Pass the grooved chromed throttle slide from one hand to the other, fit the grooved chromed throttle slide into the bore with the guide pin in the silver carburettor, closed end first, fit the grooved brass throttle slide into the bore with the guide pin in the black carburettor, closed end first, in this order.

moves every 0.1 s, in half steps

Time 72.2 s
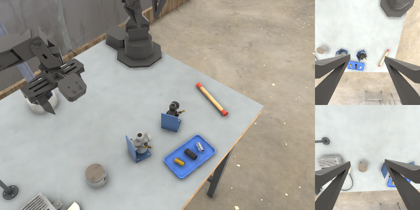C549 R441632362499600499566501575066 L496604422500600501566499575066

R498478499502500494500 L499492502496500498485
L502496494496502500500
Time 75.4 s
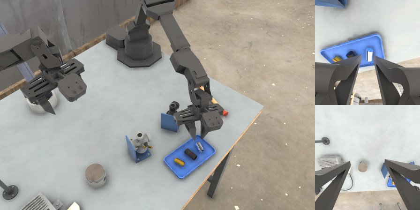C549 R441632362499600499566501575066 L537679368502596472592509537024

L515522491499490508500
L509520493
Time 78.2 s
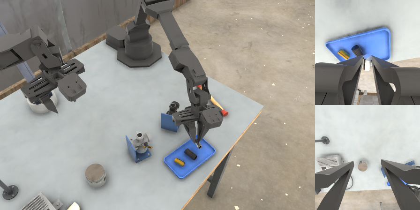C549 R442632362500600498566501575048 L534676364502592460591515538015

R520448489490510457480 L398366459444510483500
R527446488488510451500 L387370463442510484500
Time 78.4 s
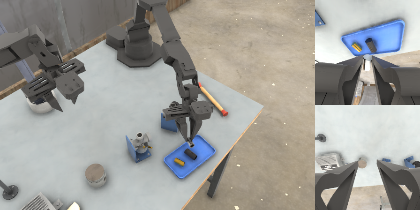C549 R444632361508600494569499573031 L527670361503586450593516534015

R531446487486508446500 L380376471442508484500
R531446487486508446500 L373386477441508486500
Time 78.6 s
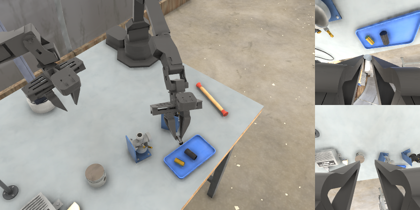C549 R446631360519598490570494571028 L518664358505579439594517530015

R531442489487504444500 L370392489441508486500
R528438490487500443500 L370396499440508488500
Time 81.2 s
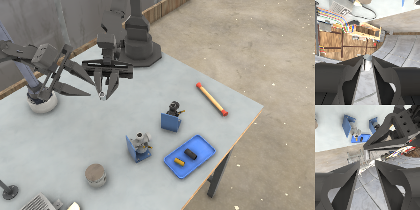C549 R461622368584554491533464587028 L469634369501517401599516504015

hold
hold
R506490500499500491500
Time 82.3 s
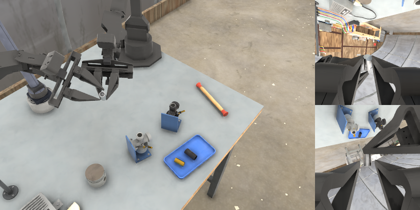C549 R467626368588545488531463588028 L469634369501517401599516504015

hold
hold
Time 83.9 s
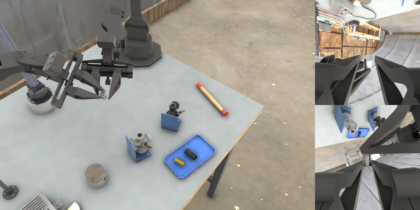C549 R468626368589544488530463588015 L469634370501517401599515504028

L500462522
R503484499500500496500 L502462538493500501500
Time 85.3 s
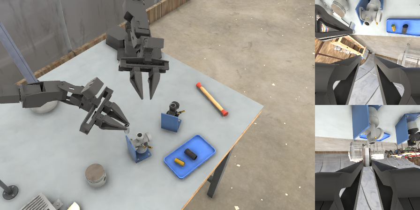C549 R484650360587537469534500594015 L499640375511552416586537535025

R557478498 L553530451537488526500
R534488497495504485500 L557528457537486526500
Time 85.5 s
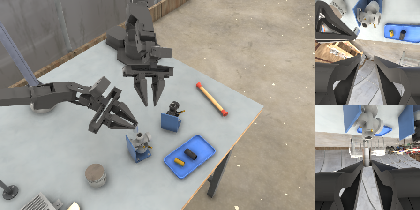C549 R489650360589532466536500593015 L503644371509562422582540541025

R519492497 L561528463537484526500
R510488496 L563528464537484526500
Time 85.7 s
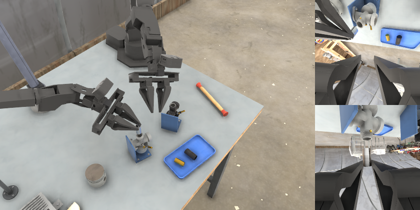C549 R491651360589530466536500593015 L507647368507570429577541548025

R506482496 L562530461537484526500
L558532451537484526500
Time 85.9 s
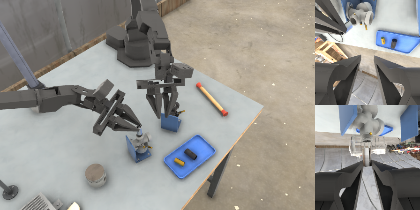C549 R491652360589529465536500593015 L511650366504577437572542556025

L551536437537484526500
L545542430537486526500
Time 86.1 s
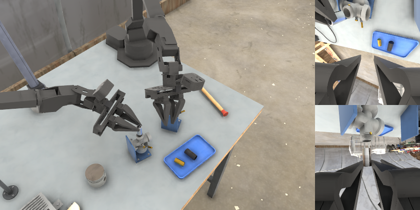C549 R491652360589529465536500593015 L515653361500584445566541563025

R503478497 L542552431537486524500
L540562441538488523500
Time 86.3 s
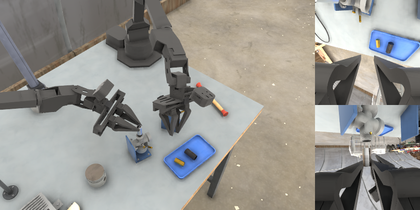C549 R491652360589529465536500593015 L518657356495589454561539569025

L537570453538486523500
L532572466537486520500
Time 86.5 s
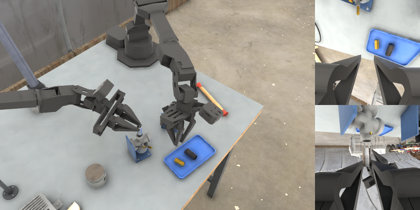C549 R491652360589529465536500593015 L520663352491593464556535575025

R503478497 L528572479533488518500
L522558490527490514500
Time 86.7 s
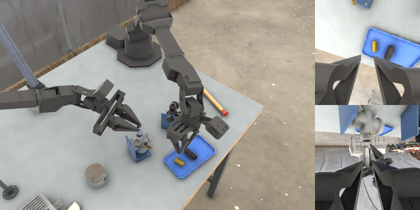C549 R491652360589529465536500593015 L522670350487595473551530581025

L517542496518494510500
L510520498
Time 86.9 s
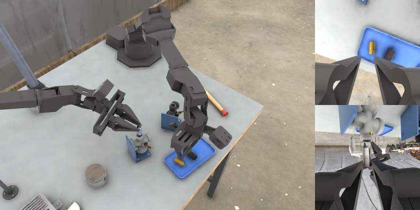C549 R491652360589529465536500593015 L524675350484597480548526584025

hold
L504492495498498499500
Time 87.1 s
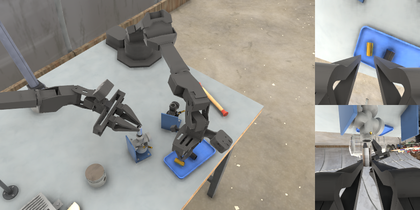C549 R491652360589529465536500593015 L524678350483597482548524584025

hold
hold
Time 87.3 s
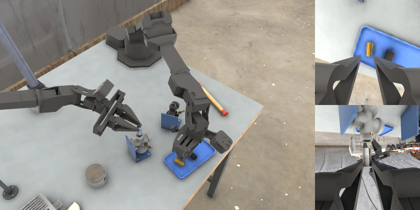C549 R491652360589529465536500593015 L524678350483597482547524585025

R503482499502500496500
R504486500
R502492501501498498500
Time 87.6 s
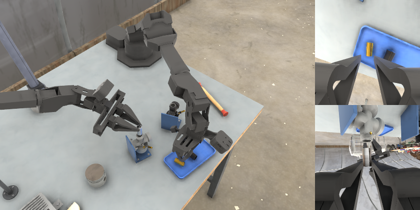C549 R491652360589529465536500593015 L524678350483597482547524585025

R501498503503496499500
R500496504
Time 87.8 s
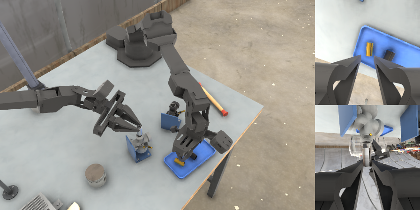C549 R491653360589530466536500593015 L524678350483597482547524585025

R499494502
R499490502501498498500
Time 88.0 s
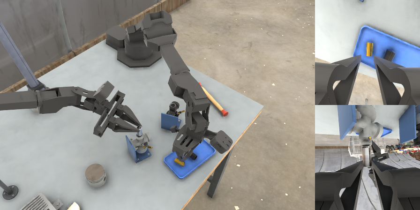C549 R491654360589530467535499594015 L524678350483597482547524585025

R500486500
hold
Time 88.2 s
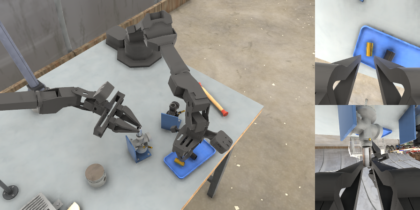C549 R491654361589531467535499594015 L524678350483597482547524585025

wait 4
R502482501499498497500
R502484501
R500486500498498499500
R500490500
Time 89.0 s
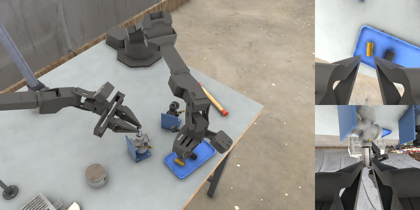C549 R491655361589531467534500594015 L524678350483597482547524585025

R500496500496498500500
R502502501
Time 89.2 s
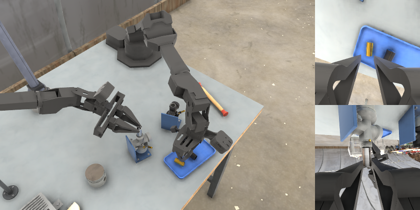C549 R491655361589531467534500594015 L524678350483597482547524585025

hold
hold
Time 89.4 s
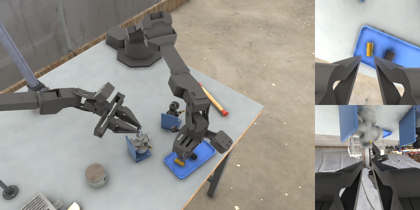C549 R491655361589531467534501594015 L524678350483597482547524585025

R500498500500500500500
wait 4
R500494500
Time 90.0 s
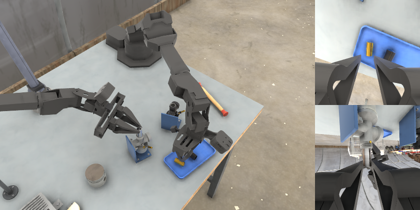C549 R491655361589530467534502594015 L524678350483597482547524585025

R498492499
hold
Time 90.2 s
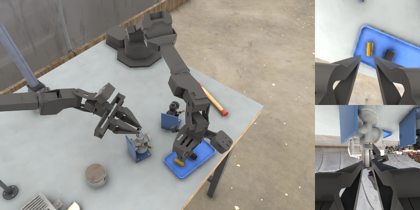C549 R491656360589531467534502594015 L524678350483597482547524585025

R499488497
hold
R499490497
R499494497
R499498497498502499500
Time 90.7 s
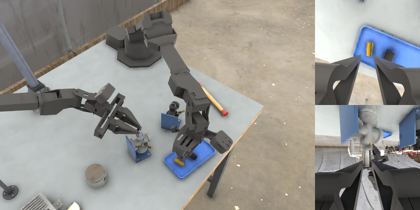C549 R491656360589531467534502594015 L524678350483597482547524585025

hold
R499498497
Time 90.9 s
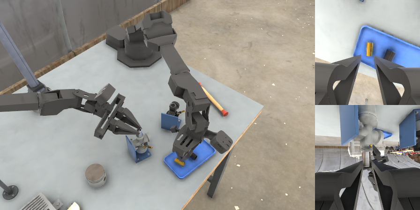C549 R491657361589531467534502594015 L524678350483597482547524585025

hold
hold
R499492497500500500500
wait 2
R501492498
R501492498501502498500
R501496498503502499500
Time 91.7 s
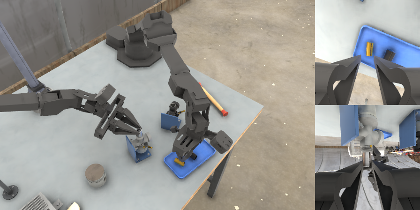C549 R491657361589531467534502594015 L524678350483597482547524585025

R501500498
R501504498503502499500
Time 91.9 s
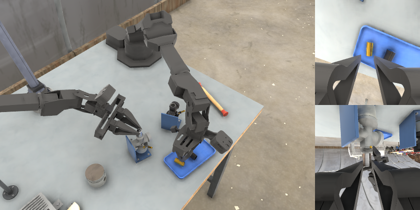C549 R491658360589531467534501594015 L524678350483597482547524585025

R501504498503502499500
hold
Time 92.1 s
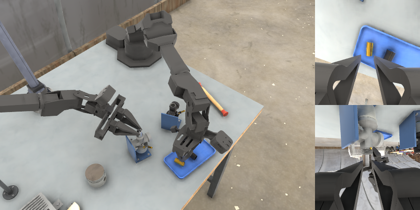C549 R491658360589532467535501594015 L524678350483597482547524585025

hold
R501498498
hold
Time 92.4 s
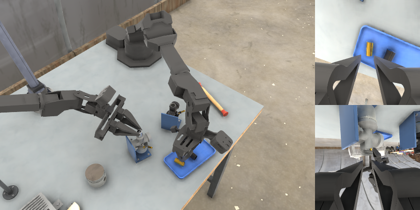C549 R491658360589532467535501594015 L524678350483597482547524585025

hold
hold
R500496500501500498513
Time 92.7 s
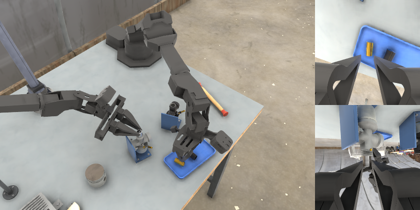C549 R491659360589532467535501594015 L524678350483597482547524585025

hold
hold
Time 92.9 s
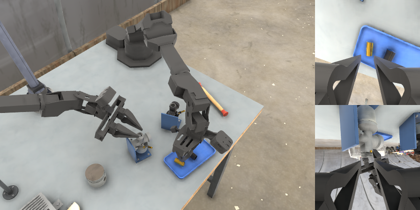C549 R491659360589532467535500594028 L524678350483597482547524585025

hold
R500484500
R497468503500498496500 L499488493499500497500
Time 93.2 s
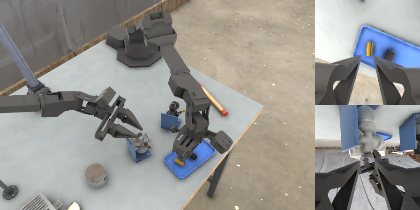C549 R491660360589532467535500594028 L524678350483597482547524585025

R491448505500498494500 L498496490501500498500
R483424508503498493500 L496506490503502497500
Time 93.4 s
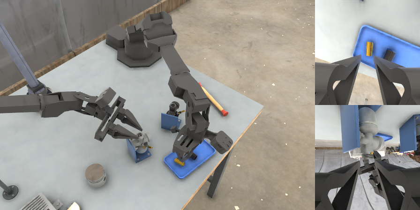C549 R491660360589532467535501594028 L524678350483597483547523585025

R474394511505498489500 L496512490504502495500
R457370508 L497516492
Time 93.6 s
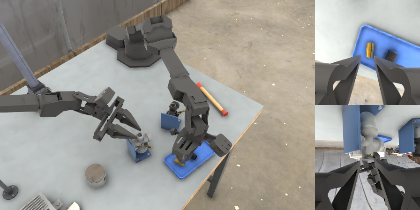C549 R489660361588533467534502594028 L524681350483597485548521585025

R443366502 L499518493
R421378493 L500512496499502497500
